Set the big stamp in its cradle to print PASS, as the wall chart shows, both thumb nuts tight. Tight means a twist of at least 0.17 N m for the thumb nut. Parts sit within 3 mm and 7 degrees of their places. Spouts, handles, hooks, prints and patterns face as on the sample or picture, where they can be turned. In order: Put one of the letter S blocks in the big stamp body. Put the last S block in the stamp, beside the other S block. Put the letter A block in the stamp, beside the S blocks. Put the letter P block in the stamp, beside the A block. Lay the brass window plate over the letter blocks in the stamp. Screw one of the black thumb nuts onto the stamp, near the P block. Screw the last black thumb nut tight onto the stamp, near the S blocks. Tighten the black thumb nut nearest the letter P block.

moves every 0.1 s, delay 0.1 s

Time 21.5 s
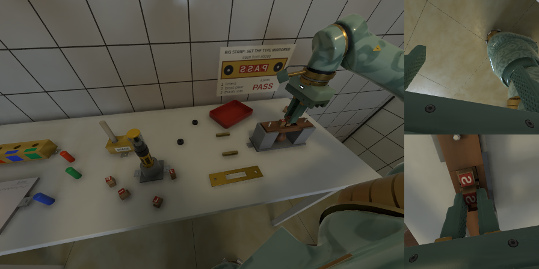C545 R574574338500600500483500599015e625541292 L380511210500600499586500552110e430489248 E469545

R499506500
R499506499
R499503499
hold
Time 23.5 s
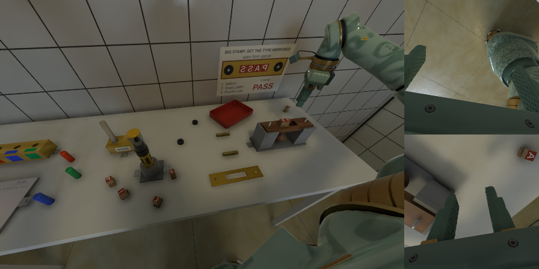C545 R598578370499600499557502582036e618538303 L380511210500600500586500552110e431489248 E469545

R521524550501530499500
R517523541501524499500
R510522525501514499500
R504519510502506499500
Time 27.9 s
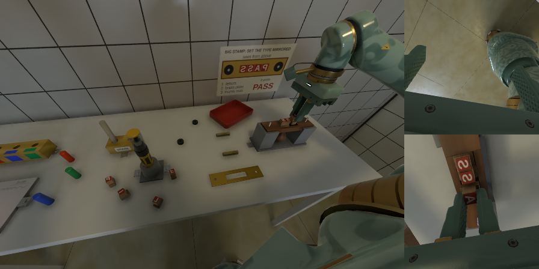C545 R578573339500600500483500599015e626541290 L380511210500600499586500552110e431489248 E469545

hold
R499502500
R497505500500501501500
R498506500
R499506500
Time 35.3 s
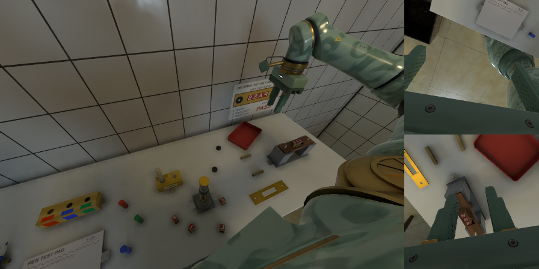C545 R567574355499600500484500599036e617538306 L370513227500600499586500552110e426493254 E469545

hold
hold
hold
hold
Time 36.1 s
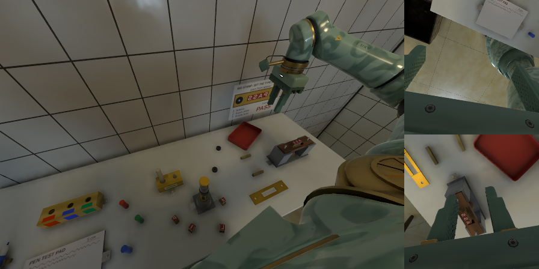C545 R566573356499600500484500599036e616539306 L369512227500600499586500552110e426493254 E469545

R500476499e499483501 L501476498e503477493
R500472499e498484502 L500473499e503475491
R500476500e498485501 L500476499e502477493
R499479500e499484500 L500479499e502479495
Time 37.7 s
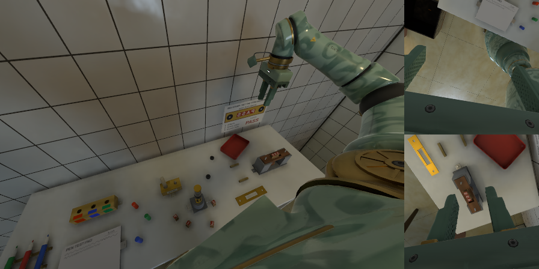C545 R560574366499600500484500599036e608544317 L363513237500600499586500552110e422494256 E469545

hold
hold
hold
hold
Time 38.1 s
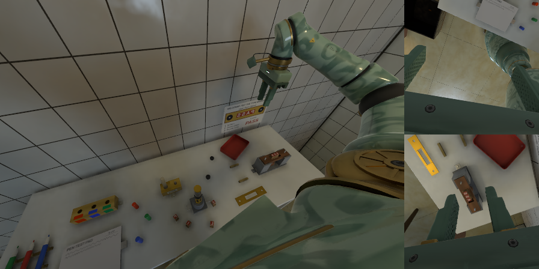C545 R560574366499600500484500599036e608544317 L363513237500600499586500552110e422494256 E469545

R495502497500495500500
R489507494500489500500
R480513490500480500500
R472518486501472500500
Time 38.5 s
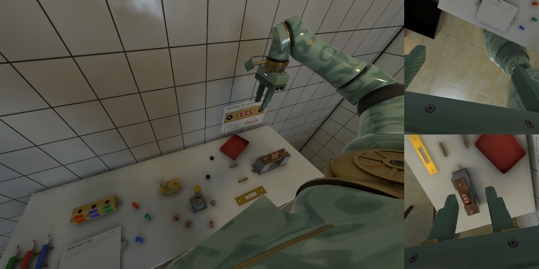C545 R556578363499600499468500595036e607545317 L363513237500600499586500552110e422494256 E469545

R464524482501463500500
R458529479501457500500
R454531478501454500500
R454531478501453500500
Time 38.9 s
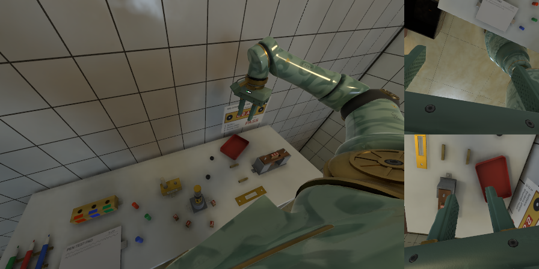C545 R538590355499600500419500559036e601551322 L363513237500600499586500552110e422494256 E469545

R454531477501453500500
R453531477501453500500
R454531477500453500500
R455532476500453500500
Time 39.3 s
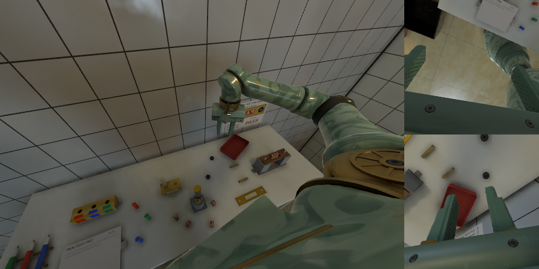C545 R518604345500600500400500492036e588559329 L363513237500600499586500552110e422494256 E469545

R456533474501453501500
R458534473501453501500
R460535472501454500500
R461535471501454500500
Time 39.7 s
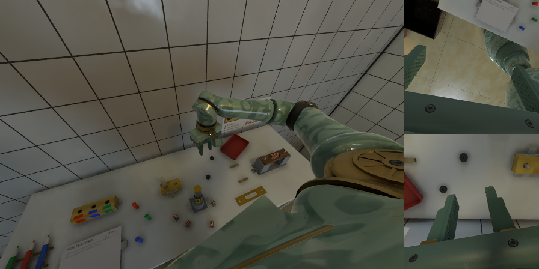C545 R500619333500600500430500429036e572567333 L363513237500600499586500552110e422494256 E469545

R463536470500455500500
R464537469500455500500
R464536469500455500500
R466537468500456501500e459510497
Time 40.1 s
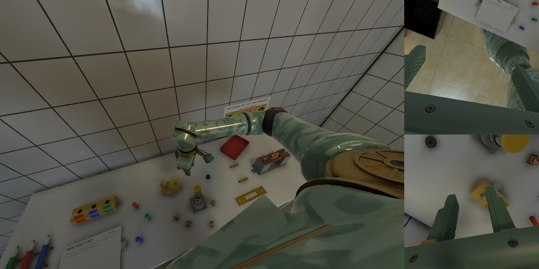C545 R484634320501600500490500400036e554573334 L363513237500600499586500552110e422494256 E469545

R471539465500457501500e462511493
R477539463500460500500e465514490
R485540459501464500500e467512489
R493539458501469501500e474512488
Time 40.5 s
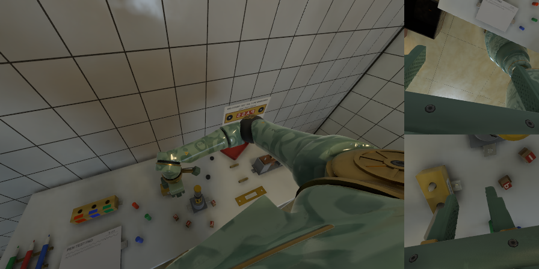C545 R474652303501600500549500413036e538578330 L363513237500600499586500552110e422494256 E469545

R497536463500475501500 L501499499
R499532471499481500500e483513488
R500525484500490500500e487506493
R500518495500497500500e494504495
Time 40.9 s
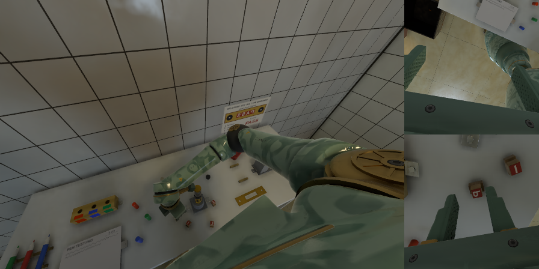C545 R473666291500600500572500430036e530583325 L363513237500600499586500552110e423494256 E469545

R500509499e499503497
hold
hold
hold
hold
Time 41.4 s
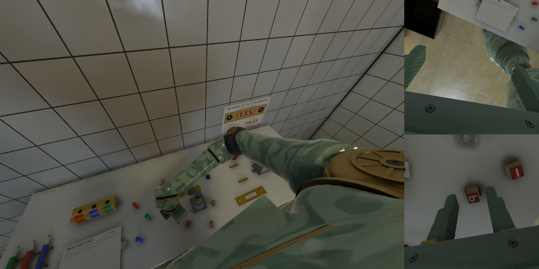C545 R473668291500600500572500431036e530584324 L363513237500600499586500552110e423494256 E469545

hold
R499507499
R498514498
R499516498
R500513498500500500464
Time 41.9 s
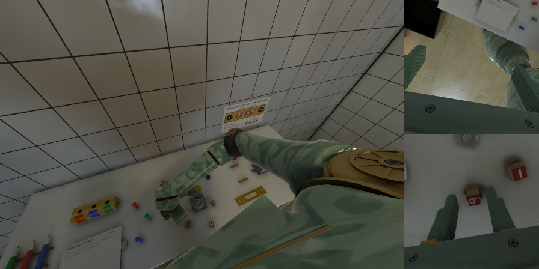C545 R473672290500600500572500430036e529586322 L363513237500600499586500552110e423494256 E469545

R500507499
R500502500
hold
R501501500
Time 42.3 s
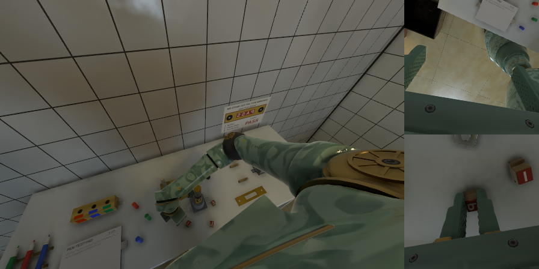C545 R472674290500600500572500430015e529587322 L363513237500600499586500552110e422494256 E469545

R501493500
R501483501
R502469511500501500500
R504460522
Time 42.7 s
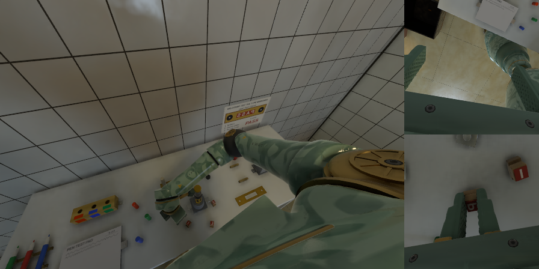C545 R473667292500600500572500430015e530583325 L363513237500600499586500552110e423494256 E469545

R506458534500502500500
R508458542500502500500
R511458546500503500500
R516461545500503499500
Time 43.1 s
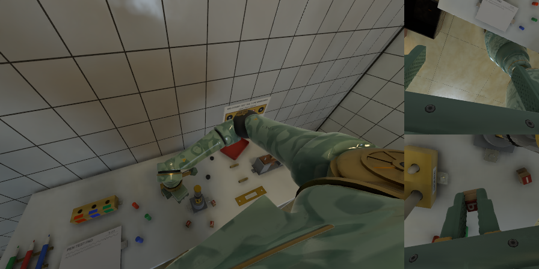C545 R476649309499600500569501428015e539569334 L363513237500600499586500552110e423494256 E469545

R525465544500503499500
R534471541500504500500
R543478538500505500500
R550484534500505500500
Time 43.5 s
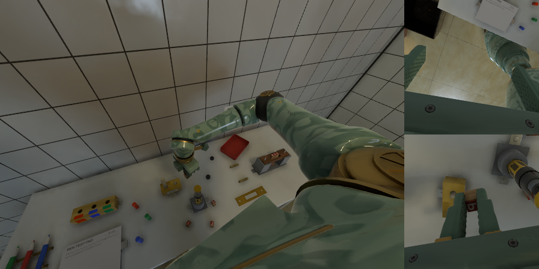C545 R490637327499600500565501424015e557558339 L363513237500600499586500552110e423494256 E469545

R553488530500504499500
R555490529500505499500
R555491528500505499500
R556493527500505500500
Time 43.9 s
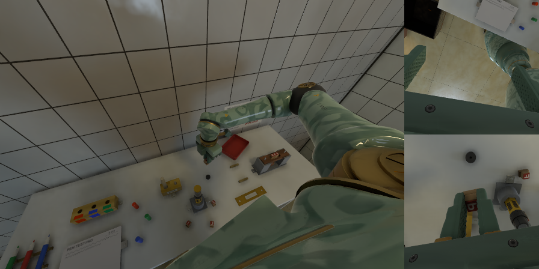C545 R513632340500600500559500419015e581551334 L363513237500600499586500552110e422494256 E469545

R557496525500505500500
R558498522500505499500
R559502518500505499500
R560505516500505500500
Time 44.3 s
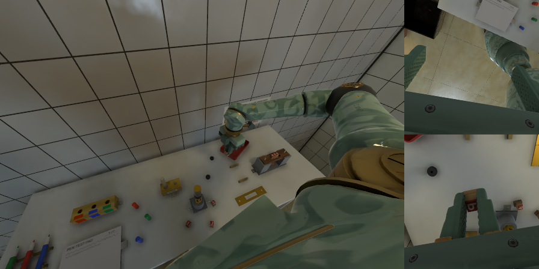C545 R538631350500600500553500415015e599548324 L363513237500600499586500552110e422494256 E469545

R560507513500505500500
R561509511500505499500
R561510511500504499500
R560510511500504500500
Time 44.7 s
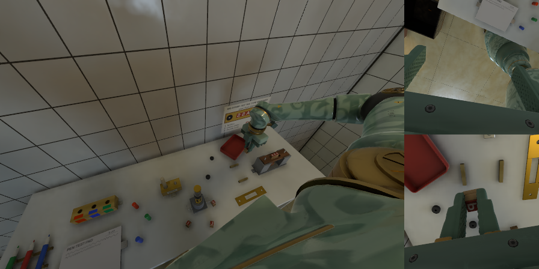C545 R564635355500600500547500412015e611546313 L363513237500600499586500552110e422494256 E469545

R560509511501505500500
R561509511501505500500
R561510511500505500500
R559510510500505499500
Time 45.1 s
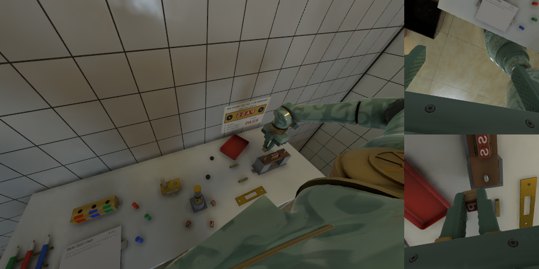C545 R590639360499600500541500409015e616544306 L363513237500600499586500552110e422494256 E469545

R553511509500504499500
R546513508500503500500
R527515505501502500500
R509516502501501499500
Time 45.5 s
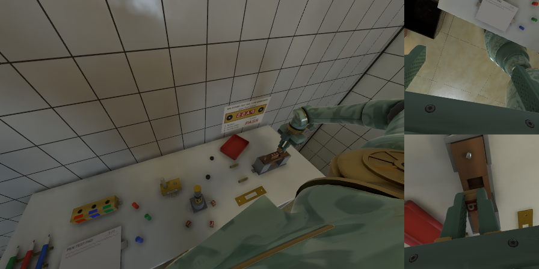C545 R609645363499600500536500407015e616545307 L363513237500600499586500552110e422494256 E469545

R500514500
R499511499
hold
hold
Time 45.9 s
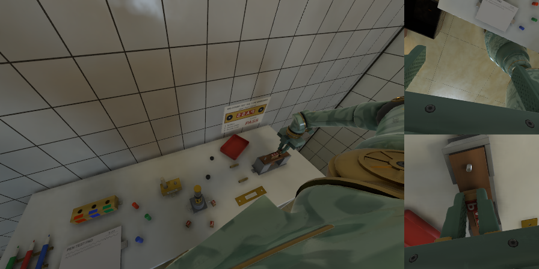C545 R609650363500600500536500407015e614547309 L363513237500600499586500552110e422494256 E469545

R500500500
hold
hold
R498501498
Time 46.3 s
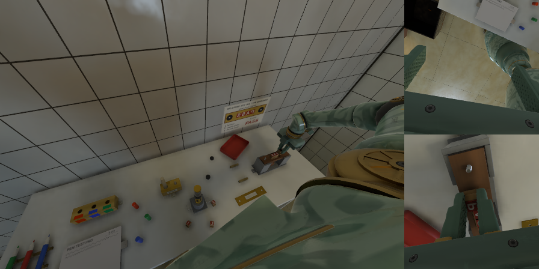C545 R609650363500600500536500407015e614547309 L363513237500600499586500552110e422494256 E469545

R497502496
R498503496
R499504497
R499505498
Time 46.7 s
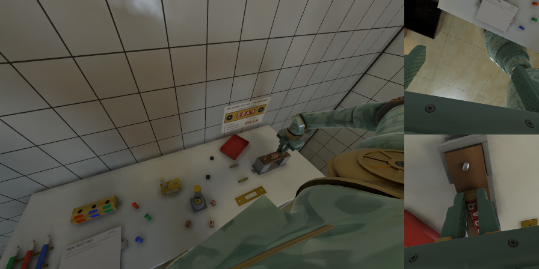C545 R609651362500600501536500407015e614547309 L363513237500600499586500552110e422494256 E469545

R499508499
R499510499
R499512499
hold
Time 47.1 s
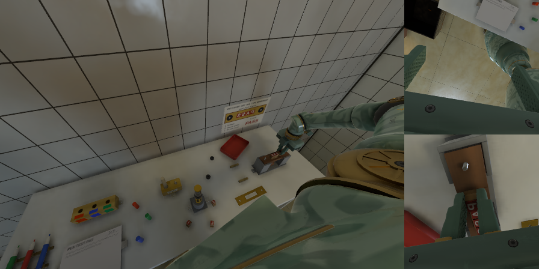C545 R609651363501600501536500407015e614547310 L363514237500600500586500552110e423494257 E469545

hold
R499508499
R500504499
R500500499
R500496499
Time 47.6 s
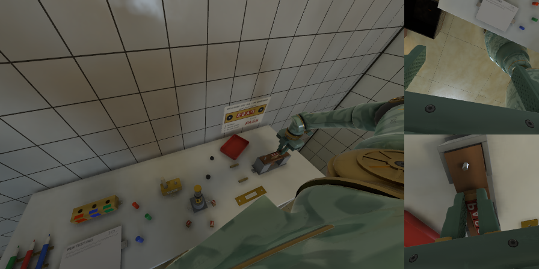C545 R609651362500600500536500407015e614547309 L363513237500600499586500552110e423494256 E469545

hold
hold
R500499500
hold
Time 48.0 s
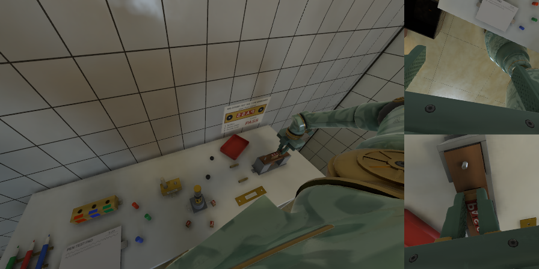C545 R609650362500600500536500407015e615547308 L363513237500600499586500552110e422494256 E469545

hold
R500502500501500500500
R500504499
R500506499
R500506500
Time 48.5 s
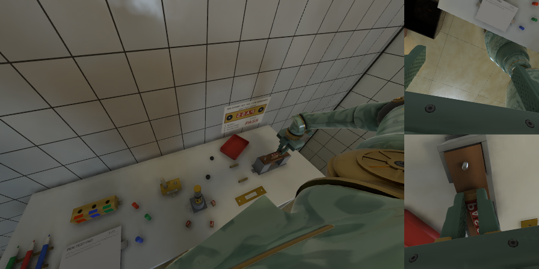C545 R609651362500600501536501407015e614547309 L363513237500600499586500552110e422494256 E469545

R501508500
R500506500
hold
R500501500
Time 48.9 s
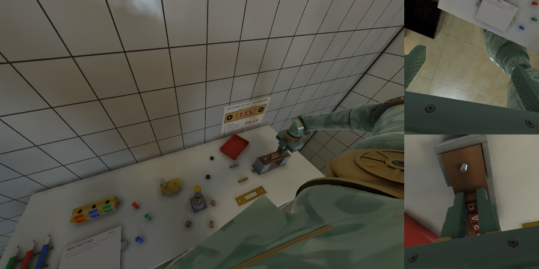C545 R609653362500600501536501407015e613548310 L363513237500600499586500552110e422494256 E469545

hold
hold
R500501500500500500521
hold
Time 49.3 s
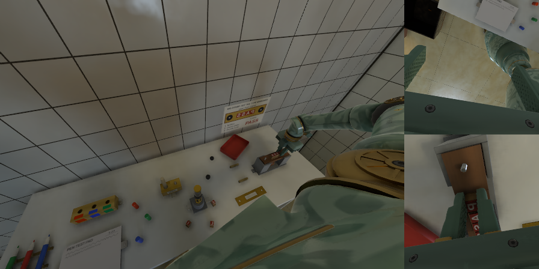C545 R609654362500600501536501407029e613548310 L363513237500600499586500552110e422494256 E469545

hold
hold
R500495499
R500487499
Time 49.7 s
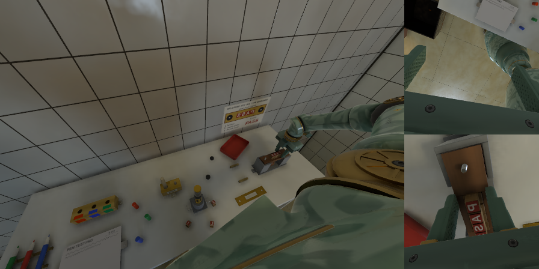C545 R609653362500600501536501407036e613548310 L363513237500600499586500552110e422494256 E469545

R493481492500500500524
R479481478
R468485467
R462489460500499500500
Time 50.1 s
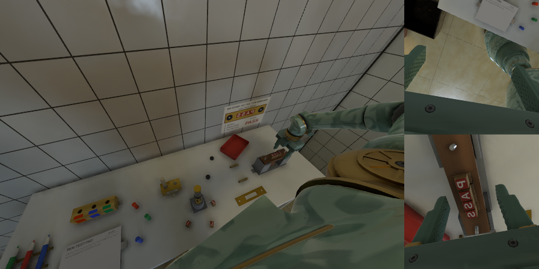C545 R601646354500600501536501407060e619543303 L363513237500600499586500552110e422494256 E469545

R459496457
R458504456499499500500
R459514458
R461523460499499501500
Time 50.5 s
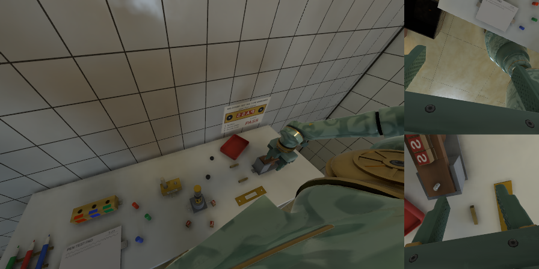C545 R583647336501600501537501407060e620541300 L363513237500600499586500552110e422494256 E469545

R463530462
R464534464
R467535467
R472533471500499500500
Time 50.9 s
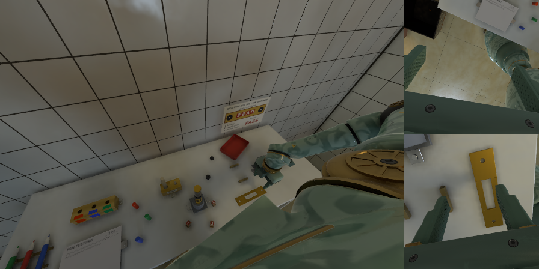C545 R568661320500600500538500408060e613551310 L363513237500600499586500552110e422494256 E469545

R480528479e479523519
R491522491
R498513499
R501506500
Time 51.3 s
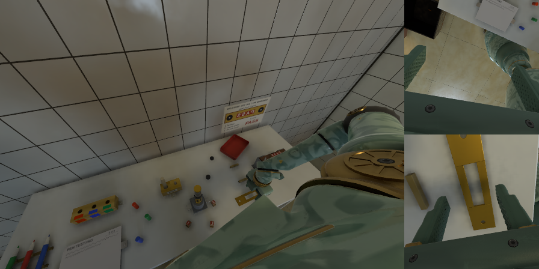C545 R563671315500600500539500408060e606558315 L363513237500600499586500552110e423494256 E469545

R500501500
hold
hold
R501505498
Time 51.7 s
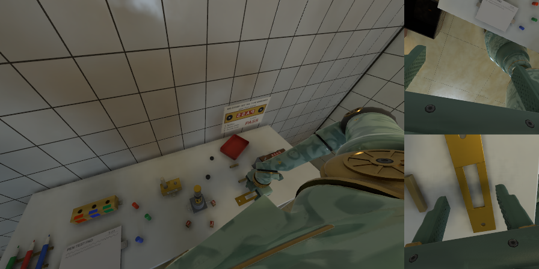C545 R563671315500600500539500408060e606559316 L363513237500600499586500552110e422494256 E469545

R502510497500501500500
R502511497
R500510498
R500509499
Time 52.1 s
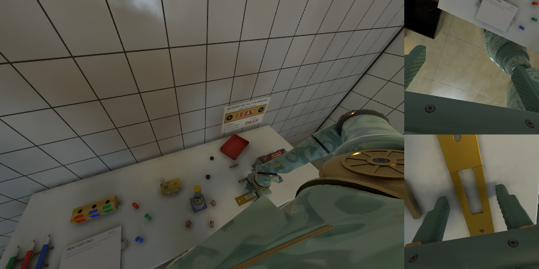C545 R563676314500600500538500408060e604562316 L363513237500600499586500552110e422494256 E469545

R500508500
hold
R500501500500500500460
R500500500500500500460
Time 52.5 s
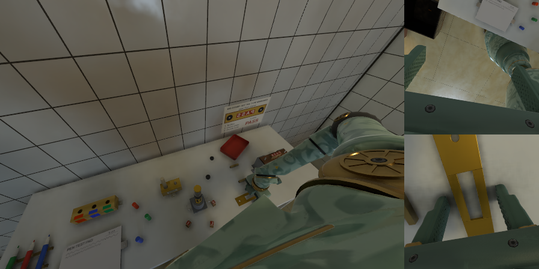C545 R563678314500600500538500408058e603563317 L363513237500600499586500552110e422494256 E469545

R500500500500500500460
R500500501500500500490
R500498500500500500490
R501491500500500500490
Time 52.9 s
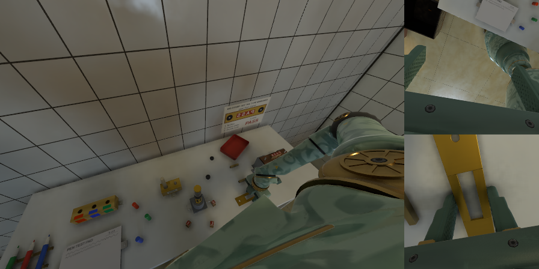C545 R563678314500600500538500408039e603563317 L363513237500600499586500552110e422494256 E469545

R502481501
R507471507
R514463515
R523464526500501500500
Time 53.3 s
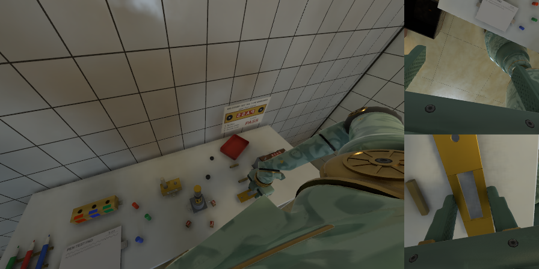C545 R566667317500600500538500408039e610554313 L363513237500600499586500552110e422494256 E469545

R531467536
R534469540
R535469540500500500500
R535469541500501500500
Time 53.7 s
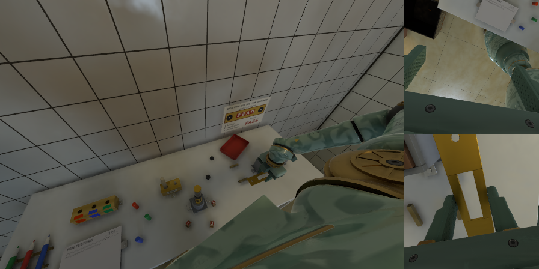C545 R580653334500600500537500407039e618544304 L363513237500600499586500552110e422494256 E469545

R535472542
R536480543
R536490542500500500500
R530498536
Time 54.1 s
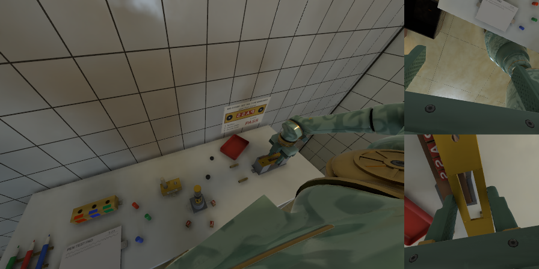C545 R596645352499600500536500407039e618542303 L363513237500600499586500552110e422494256 E469545

R522504526
R512508513
R504509504
R500506499
